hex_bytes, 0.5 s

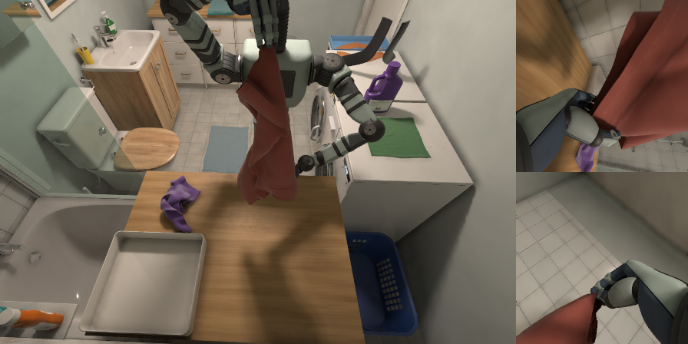R 25 219 451, 26 63 -73, 23 -78 -58, 0, tips 6 39 102, 17 38 104, 2 48 108, -11 38 103. L 26 762 514, -90 -42 -7, 19 -54 82, 47, tips 13 -14 105, 17 -87 105, 4 -59 105, -10 -60 102. Base. Camera 1821, 0 81 58, 100 0 0

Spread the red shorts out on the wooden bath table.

800800800800800800FFF8008008008008008008008008008008008008008008008008008008C88017B8800800800800800861801800862800800800800
